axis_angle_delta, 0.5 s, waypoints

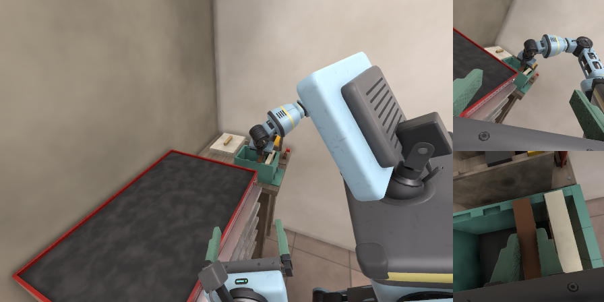R 475 -506 924, -5 -57 -82, -100 9 0, 21. L 402 171 1183, 22 -97 -7, -93 -23 28, 110. Base. Camera 352 419 1523, 28 -80 -53, -95 -33 -2

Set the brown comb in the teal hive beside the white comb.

right position: 0.0 0.0 0.9; rotation: 0.81 0.58 0.08 0.5; gripper: 3.6
left position: 0.0 0.0 0.0
